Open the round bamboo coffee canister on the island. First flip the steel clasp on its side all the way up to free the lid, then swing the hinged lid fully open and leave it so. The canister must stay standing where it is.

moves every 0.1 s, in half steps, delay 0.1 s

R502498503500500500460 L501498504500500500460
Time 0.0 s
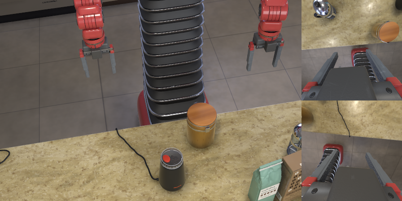C550 R443771509500600500401500484080e438709558 L581771509500600500401500484080e586709558

R502510489496500498460e502516489 L496506498497504502460e497496495
R504532468491500494460e500536483 L488514486491510504460e503520500
R517556444483496490470e501530484 L480526475483518507464e505544504
R537574428478492486500 L469536466477524509500
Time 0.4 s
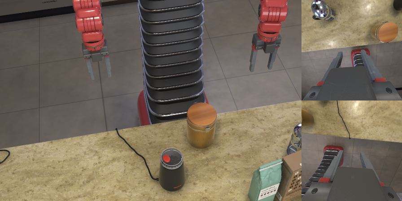C550 R443775506502600497401502484041e438712557 L580773508499600497401498487045e586709558

R560580424475490481500 L458542464472528509500
R580578425470488477500 L450542467471528511500
R594578435467490474500 L443542474471530511500
R604576447466490472500 L439538479469530512500
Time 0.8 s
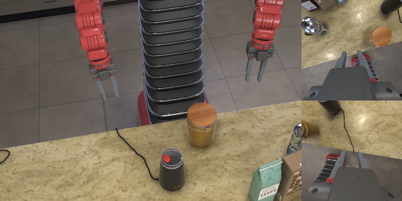C550 R453788493514598485403510478032e439719554 L573780501492598484400493504030e587720560

R599562463470492475500 L444530486474526511500
R575542482476494480500 L458520493481518508500
R550522492482498488500e554628514 L473512497486512505500e499518508
R533514499487500492500e573636510 L480510499491508504500e493520507
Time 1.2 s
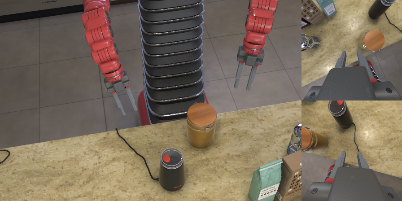C550 R468799487527592471406519471032e442732556 L564785498484595472402489519030e586729565

R525520504492504491500e591638508 L483508500492508503500e490528507
R515534511493510490500e589622509 L483508497492508503500e485536503
R516540516496510491500e581594512 L481506497492508503500e475540503
R520534515494506492500e567566509 L480506499492508503500e467548501
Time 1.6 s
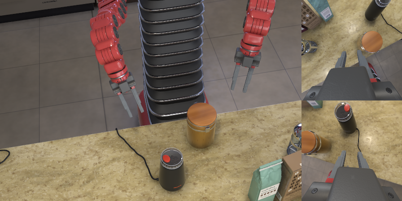C550 R473800486531588465407521469032e452749557 L561787498481593469404488524030e584733567

R529526514493502493500e573552510 L478506500490508502500e455558502
R541530520488502494500e599556519 L470516502488512504500e440570505
R553540531487504495500e619560531 L463520499485514506500e430572507
R560548541483504497500e631558545 L457526501483518507500e429570510
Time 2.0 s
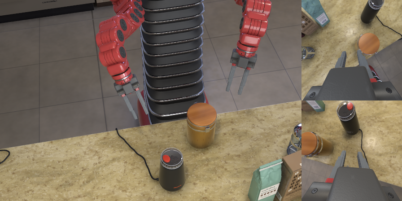C550 R478805488535585460408524470032e465760560 L556789497477590464406488531030e577742568

R563548556483504500500e637554561 L452528501480520506500e430564515
R565548569481504504500e635562572 L447528500477522506500e431562516
R568542580479504508500e629568588 L442528501476524507500e438562516
R570536583478504513500e621566604 L441530502476524507500e448562517
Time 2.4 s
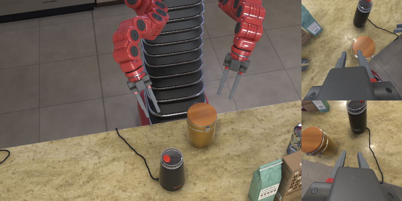C550 R488813497534579450407521470032e488770569 L548794497468585458411488543030e565753571

R577524583476504514500e608568620 L441530502474526508500e459564519
R587518583474502515500e600564637 L442530501472526509500e469566519
R597514576470502513500 L443532503472528509500
R606518565466504511500e574558658 L451532500472528509500e497568517
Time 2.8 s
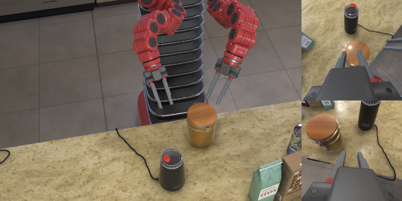C550 R501819510528574439405510470032e507781588 L538799496457576452419491558030e557764574

R606524551467506506500e552558649 L457528498472528509500e509562513
R601532532468506503500 L466528497474524508500
R586538518472504498500 L473522497479520508500
R569538508476502497500e504548565 L482516498483516507500
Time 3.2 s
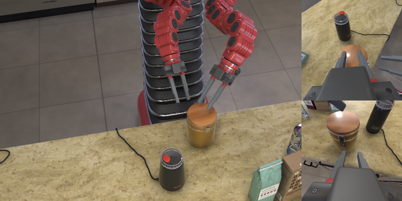C550 R517823518523563426404501471032e517790613 L531805496445566448429497571030e557774576

R546528502482502495500e493544539 L489510498487512506500
R527516501e491532518
hold
hold
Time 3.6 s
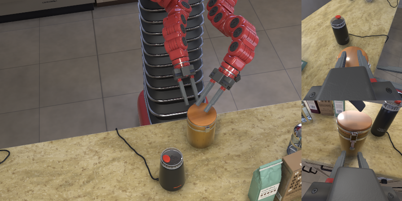C550 R525828518523556420404500472032e517797622 L530807495440561448434500575030e559778577

L497498502
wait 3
R500496503 L498496504
hold
hold
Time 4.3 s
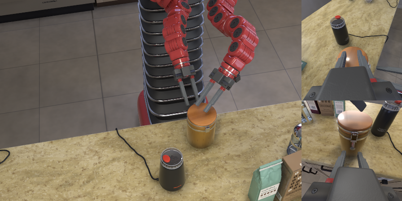C550 R525828518523555420404500472032e517798622 L529807495440561448434500575030e559778577

R500496503 L498498504
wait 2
R502506489500498500500 L497514500499500498500
R503514476 L498532497
R504522463500496500500 L498538497
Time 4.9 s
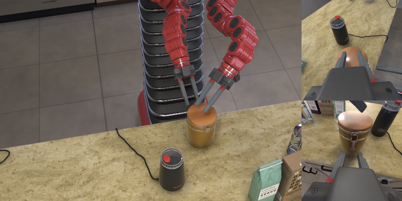C550 R525828518523555420404500472032e517798622 L529807495440561448434500575030e559778578

R507526461 L500532497
R508522465 L502522499500500500500
R506516474 L501518502
R504508485 L500512503
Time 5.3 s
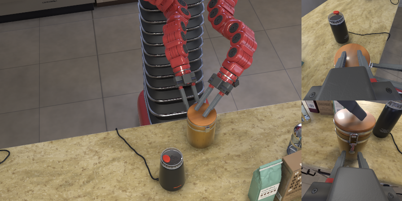C550 R526833512525556421404500471032e516800616 L529813494440561448434500575030e560781578

hold
hold
hold
hold
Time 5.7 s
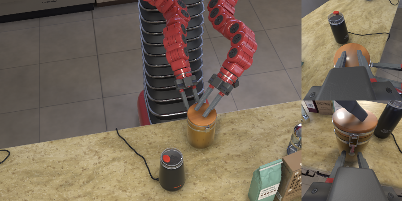C550 R527834510525555420404500470032e515801613 L529813495439560447434500576030e560782578

hold
R500498500498500501468
hold
hold
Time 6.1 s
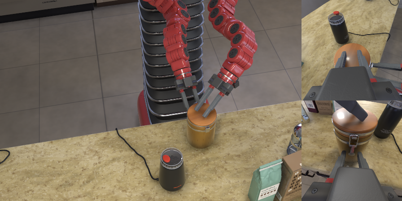C550 R527834510525555420404500470027e515801613 L529813494439559447434500576030e560782578

hold
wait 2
R498498504
R496498512500498500500
R493494522
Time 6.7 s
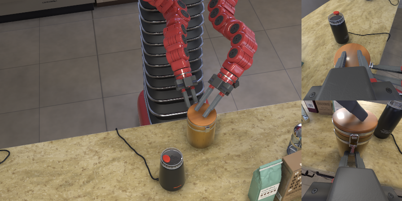C550 R527834510525555420404500470018e515801614 L529813494439559447434500576030e560782578

R491488528
R490480534
R488472532
R491466526
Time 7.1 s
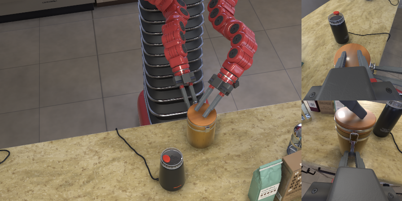C550 R525833514525556421405500469018e515801617 L529813494439559447435500576030e560782578

R492462520
R495462513
R497464507
R498468501
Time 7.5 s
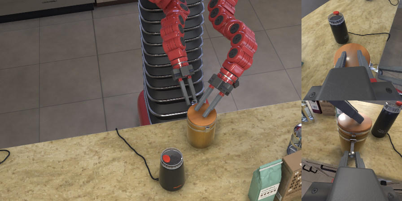C550 R524827518525556421405500469018e515799620 L529813494439560447435500576030e560782578

R500474497
R501482494
hold
hold
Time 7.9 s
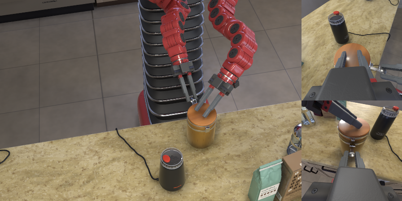C550 R524823518525555421405500470018e516797620 L529813494439560447434500576030e560782578

hold
R500496497500500500511
hold
hold
hold
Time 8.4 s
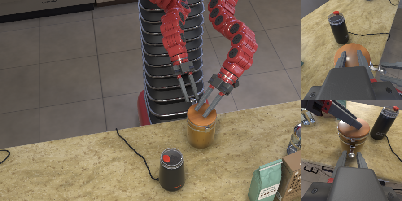C550 R524823518525556421405500470029e516796619 L529813494439560447434500576030e560782578

R499496498497500500500 L501508504
R501488492494500499500 L505490507
R505478482493500497500 L512472514
R509472472491500497500 L528466527
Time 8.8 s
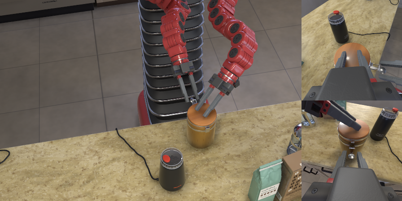C550 R524822517525554420405500470029e516797619 L530813495440560448434500576030e560782578

R510470469491500497500 L547472543
R511478470e508492477 L559490557
R509488474 L564500558
R506496484 L555506552
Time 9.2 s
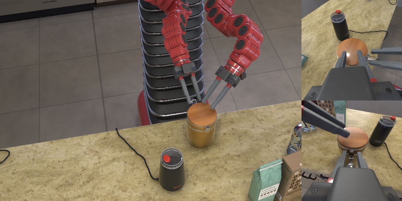C550 R526818511526550418405500470029e517796616 L537809502440561448434500575030e560781581

L543506541
L526500523
R498498501 L512498514
hold
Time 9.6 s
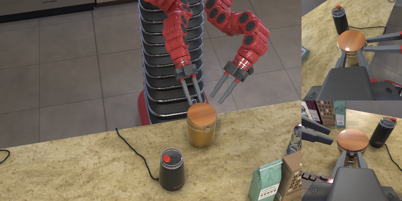C550 R527818509526550418405500470029e518795614 L544810507440561448434500575030e563784584

hold
hold
R500498503500500500480
L498498501
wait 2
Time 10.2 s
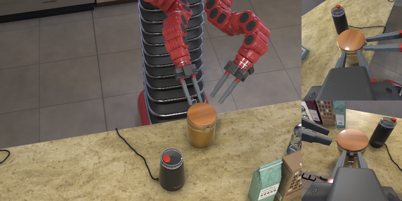C550 R527818509526550418405500470027e518795614 L545810508440561448435500576030e563784584

hold
R498498501500500500497
R498496501
R500486500 L500502503
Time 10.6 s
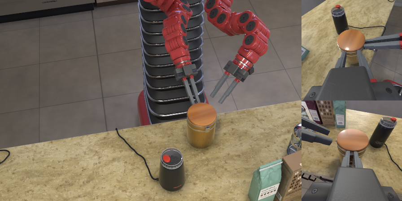C550 R527818509526550418405500470010e518795614 L544810508440561448434500576030e563784584

R500474500499500498500 L498506501
R502456496 L497512500
R505442489499500498507 L494514499
R506430481500500500500 L492516496
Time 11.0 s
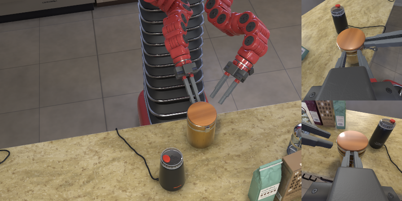C550 R527815509526550418405500470010e518794613 L544811507440561448435500576030e563784584

R508426473501500502500 L487516492
R512432465504500502500 L483516485
R515434458504500502500 L480516482
R516442453506500501500 L477516482
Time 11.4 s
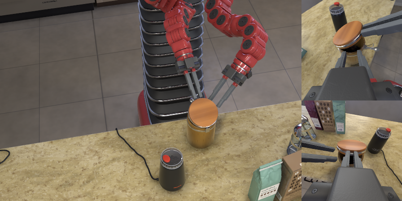C550 R528803505526551418405500470010e521788606 L542815506440561448435500576030e563786584

R517444447506500501500 L477516484
R518452441506500501500 L482514488
R520458437506500501500 L491512494
R519470433506500501500 L497510500
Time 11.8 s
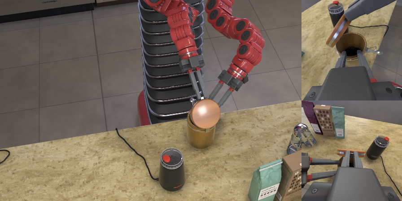C550 R531794496525555420405500470010e523781594 L539818503440561448435500576030e562786583

R521474429506500501500 L500510503
R522486431
R522494431503498500500
R520502437503498500500
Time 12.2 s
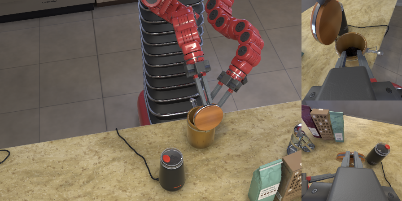C550 R535790484524558422404500471010e521775580 L538818503440560448435500576030e562787584

R518506446
R516510453503500500500
R513512462503500500500
R510510469
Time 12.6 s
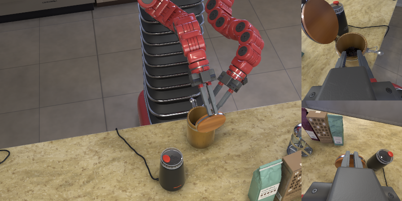C550 R538791474524560423405500470010e517772571 L539818503440560447434500576030e562787584

R508510477
R505506487
R501502494
R500500500
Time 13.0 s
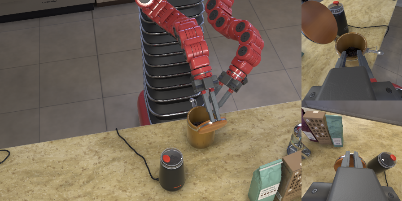C550 R540793469524561424405500470010e515771566 L539818503440560447434500576030e562787584

hold
hold
R498500501500500500525
hold
hold
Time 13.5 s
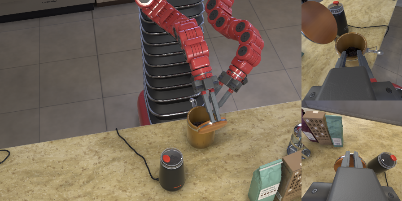C550 R540793469524561424405500470012e515771566 L539818503440560448435500576030e562787584

hold
hold
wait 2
Le509510496
Le517520496
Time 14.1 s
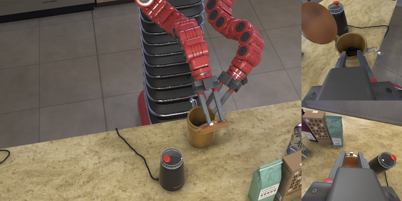C550 R540793469524561424405500470035e515771566 L539818503440560448435500576030e562787584

Le522526497
Le525526497
Le528524498
Le532522497
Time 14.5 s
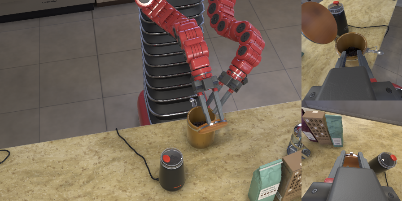C550 R540793469524561424405500470035e515771566 L539818502440560447434500576030e565791584

Le532520500
Le532516500
Le532514500
Le533510499
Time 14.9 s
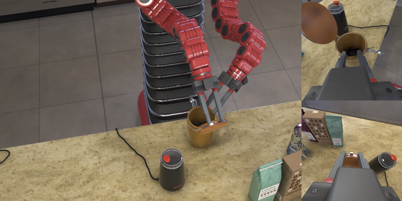C550 R540793469524561424405500470035e515771566 L539818503440560448435500576030e570794584

Le533508499
Le533504499
Le532502500
Le533498499
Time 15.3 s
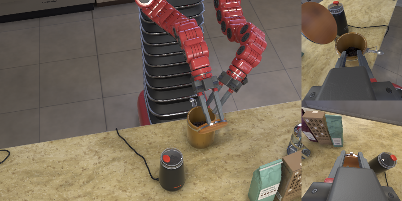C550 R540793469524561424405500470035e515771566 L539818503439560448435500576030e575795585

Le532494500
Le530490498
R500496503 Le529488499
R496486515 L502492503
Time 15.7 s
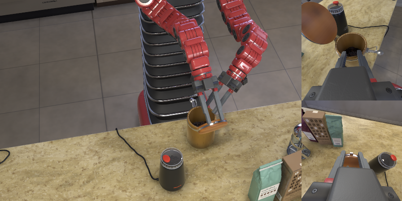C550 R540793469524561424405500470035e515771566 L538818503439560448435500576030e581795585

R491472533 L507474507
R483460560 L521452520
R472452585e538486566 L541438537e545472512
R466456602 L554442550e559474525
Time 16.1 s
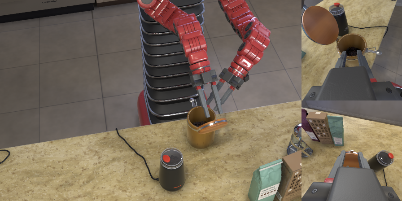C550 R538789475524560424405500470035e517771570 L541814504440561448434500575030e585792586

R465462604 L559450557
R471476591 L554462550
R476482570 L546472541
R483488546 L528480527
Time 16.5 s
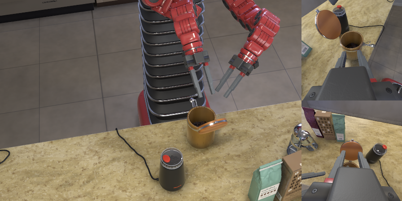C550 R533783491524560424405500470035e524769583 L550806512440561448434500575030e594789591

hold
hold
R496496505
hold
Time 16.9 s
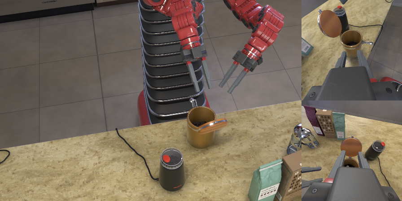C550 R532782495524561424405500470035e525769586 L553805515440561448434500576030e597788593

hold
hold
hold
hold
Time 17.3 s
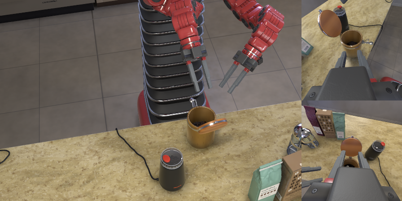C550 R532782495524561424405500470035e526769586 L553805515440561448434500576030e597788593

hold
hold
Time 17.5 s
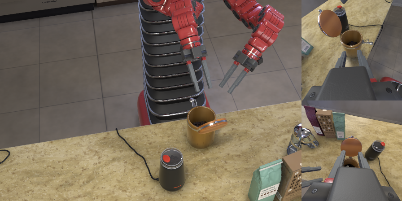C550 R532782495524561424405500470035e526769586 L553805515440561448434500576030e598788593

hold
hold
hold
hold
R497496502
done
